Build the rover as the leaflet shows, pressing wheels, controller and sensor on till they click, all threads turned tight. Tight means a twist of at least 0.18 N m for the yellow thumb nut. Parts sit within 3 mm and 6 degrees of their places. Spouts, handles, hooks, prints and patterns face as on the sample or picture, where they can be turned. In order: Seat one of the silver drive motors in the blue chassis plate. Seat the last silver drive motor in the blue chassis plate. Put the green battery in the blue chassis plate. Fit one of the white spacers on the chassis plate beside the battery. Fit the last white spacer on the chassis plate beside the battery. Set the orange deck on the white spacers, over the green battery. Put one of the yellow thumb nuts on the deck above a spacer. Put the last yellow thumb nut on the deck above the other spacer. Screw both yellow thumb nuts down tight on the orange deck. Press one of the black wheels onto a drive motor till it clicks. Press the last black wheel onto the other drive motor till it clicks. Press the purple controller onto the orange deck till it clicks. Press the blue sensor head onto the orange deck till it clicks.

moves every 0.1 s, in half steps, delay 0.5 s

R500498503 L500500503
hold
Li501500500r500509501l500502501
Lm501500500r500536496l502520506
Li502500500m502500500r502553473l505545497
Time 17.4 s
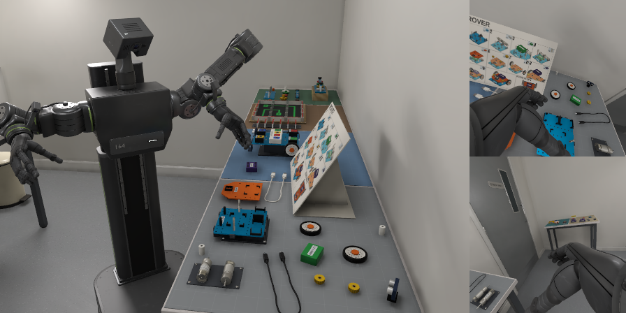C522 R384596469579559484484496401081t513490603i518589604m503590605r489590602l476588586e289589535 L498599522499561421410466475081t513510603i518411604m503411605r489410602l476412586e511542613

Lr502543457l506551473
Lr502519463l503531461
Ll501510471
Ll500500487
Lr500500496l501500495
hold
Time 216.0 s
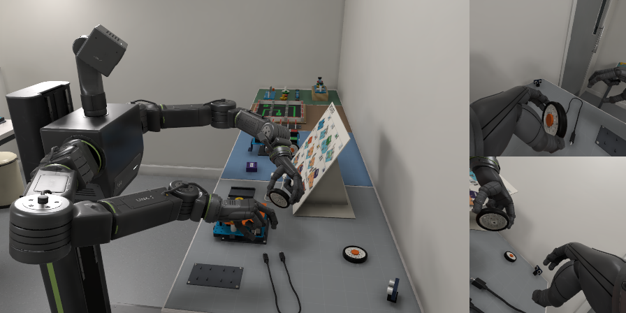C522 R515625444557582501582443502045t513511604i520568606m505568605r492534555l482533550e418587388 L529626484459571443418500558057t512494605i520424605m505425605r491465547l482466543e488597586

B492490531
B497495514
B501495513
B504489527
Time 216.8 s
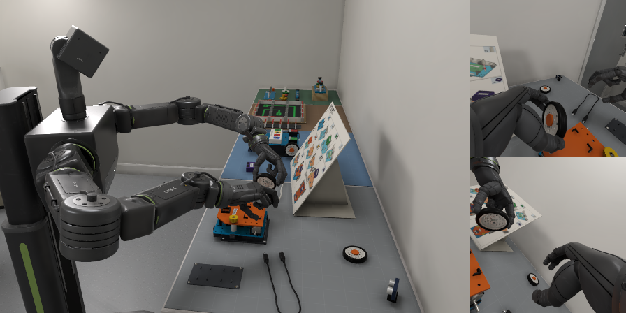C522 R518625466556582515579442521045t513511604i520568606m505568605r492534555l482533550e439587389 L522625509475571435407500536057t512494605i520424605m505425605r491465547l482466543e456597597

B506481545
B504488529
hold
hold
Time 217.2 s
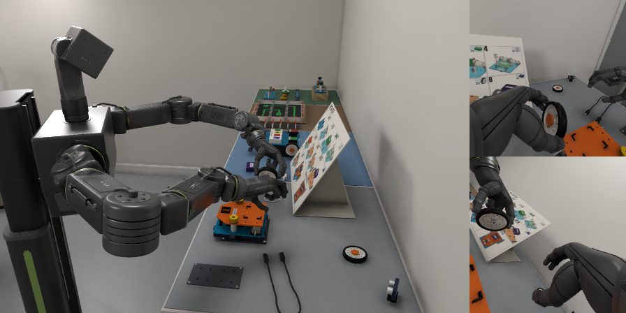C522 R524625476553582522576442530045t513511604i520568606m505568605r492534555l482533550e455587391 L524625520482571432403500525057t512494605i520424605m505425605r491465547l482466543e448597600

hold
hold
hold
hold
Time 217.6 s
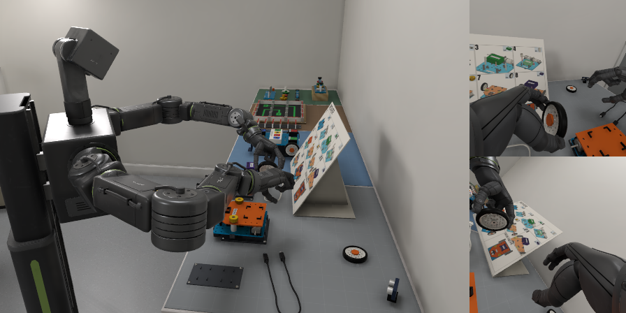C522 R531625489550582529571442541045t513511604i520568606m505568605r492534555l482533550e474587394 L525626532492571430401500511057t513494605i520424606m505425605r491464547l482465542e438597601

hold
hold
L494518495491500512500
L490538487484500525500
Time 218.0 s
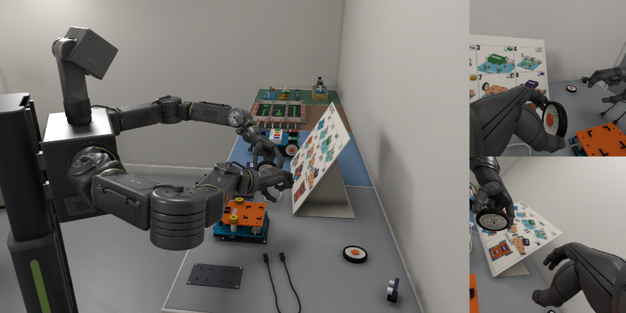C522 R531625489550582529571442541045t513511604i520568606m505568605r492534555l482533550e474587394 L524625532492571430401500511057t513494605i520424606m505425605r491464547l482465542e438597601

L490554483478500534500
L488558481478498537500
L488560481478496537500
L488560481478494537500
L488560481478494537500
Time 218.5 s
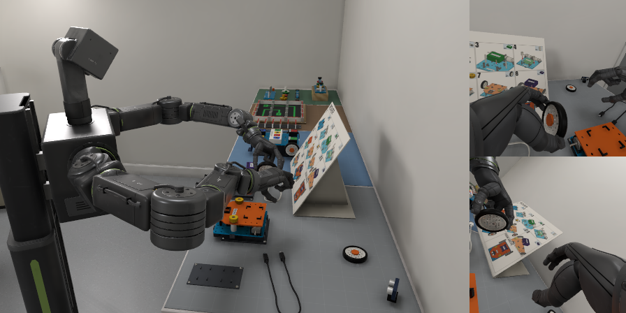C522 R531625489550582529571442541045t513511604i520568606m505568605r492534555l482533550e474587394 L524627531489569429401497511057t513494605i520424606m505425605r491464547l482465542e438597601

L487560482479492536500
L488562484482492533500e508536477
L489558488484492529500e509532478
L492540493
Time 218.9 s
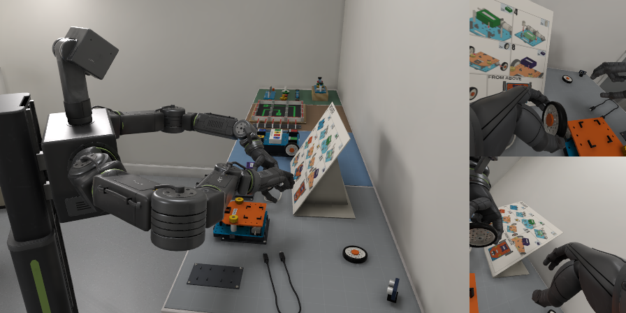C522 R531625489550582529571442541045t513511604i520568606m505568605r492534555l482533550e474587394 L522637528477555420404477512057t513494605i520424606m505425605r491464547l482465542e441605597

L495520496494498509500
L497504500
hold
hold
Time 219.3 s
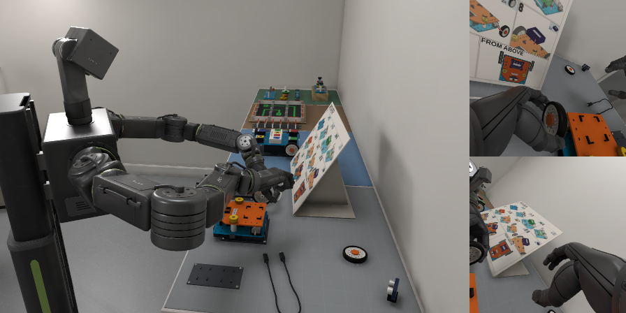C522 R531625489550582529571442541045t513511604i520568606m505568605r492534555l482533550e474587394 L520647524470539413410458512057t513494605i520424606m505425605r491464547l482465542e442612594

hold
L498496497503500498500t501469494
L498496491508500497500
L498496487
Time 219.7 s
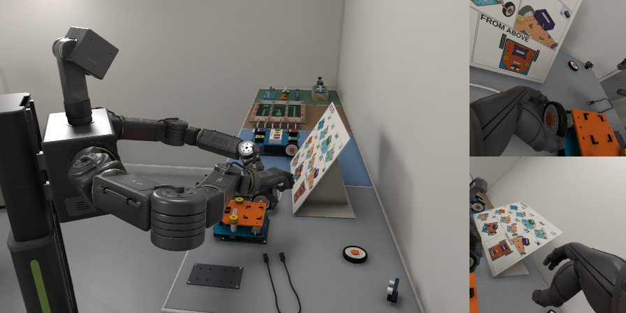C522 R531625489550582529571442541045t513511604i520568606m505568605r492534555l482533550e474587394 L520651523469534411413453512057t513494605i520424606m505425605r491464547l482465542e442615592

L496498488
L496498488
L496498491
L496498491
L496498491
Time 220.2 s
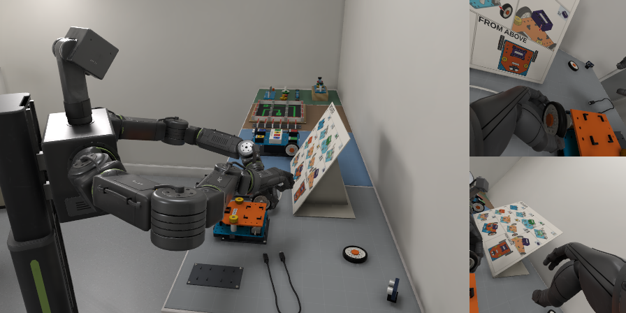C522 R531625489550582529571442541045t513511604i520568606m505568605r492534555l482533550e474587394 L520651522470537412412453511057t512494605i520424606m505425605r491464547l482465542e443614592

hold
hold
hold
L497498500
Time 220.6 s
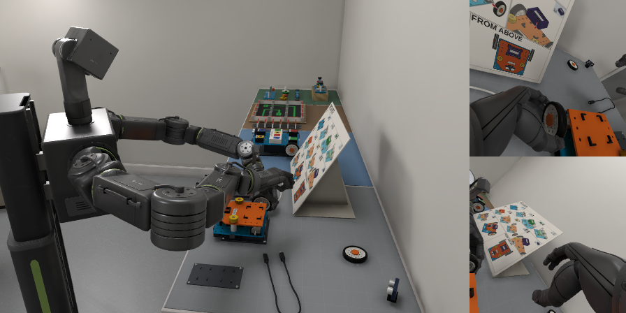C522 R531625489550582529571442541045t513511604i520568606m505568605r492534555l482533550e474587394 L520651521470538412412453510057t512494605i520424606m505425605r491464547l482465542e443614591

hold
Lt504469494
L498498497t506456487i498523498m500524494
L497498492t506451483i497526497m500526493
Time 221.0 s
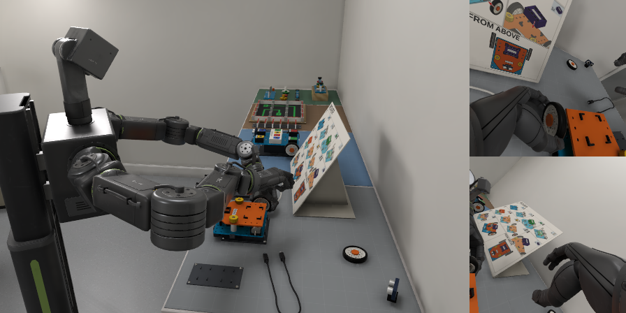C522 R531625489550582529571442541045t513511604i520568606m505568605r492534555l482533550e474587394 L519651519470538412412453510057t511494604i520424606m505425605r491464547l482465542e443614591

L496498491t502473496i498513500m500514498
L497498492t499500500i500499500m500499500
Lt500501500m500499500
Lt500501500i500498500m500498500
Lt500501500i500498500m500498500
Lt500502500i500497500m500497500
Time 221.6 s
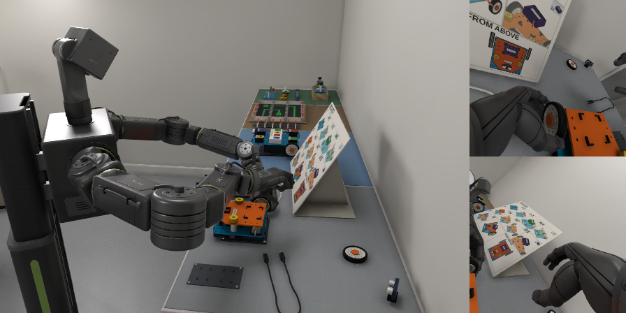C522 R531625489550582529571442541045t513511604i520568606m505568605r492534555l482533550e474587394 L519651519470538412412453510056t512494605i520425606m505425605r491464547l482465542e443614591

Lt501510499i500492499m500492500r500500502l500501503
Lr500501503l500501502
Lt501506500i500496500m500497500r500502506l500501504
Li500500501r500500504l501502503
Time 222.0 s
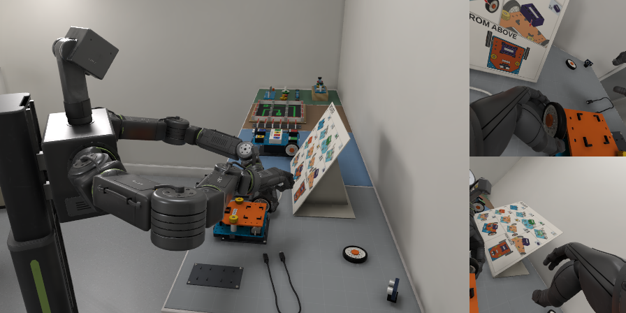C522 R531625489550582529571442541045t513511604i520568606m505568605r492534555l482533550e474587394 L519651518470538412412453510062t511497604i520422606m505422605r491464547l482465542e444614591

L499498508i500502500r500500503l501501504
L501498524t501499500r500500502
L501500532
L500500527r500500502l500500501
L492496519t500494500i500506500m500505500r500500502l500500501
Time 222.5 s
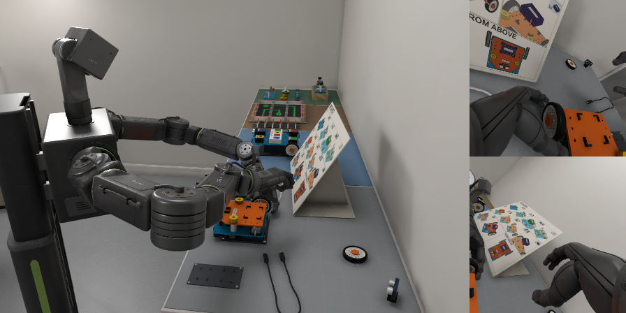C522 R531625489550582529571442541045t513511604i520568606m505568605r492534555l482533550e474587394 L519651518470538412412453510078t512505604i520415605m505415605r491465549l481465544e444614591

L475490514
L460484513t500494500i500506500m500505500
L451482512t500495500i500504500m500505500
L459484508500502500500t500494500i500504500m500503500
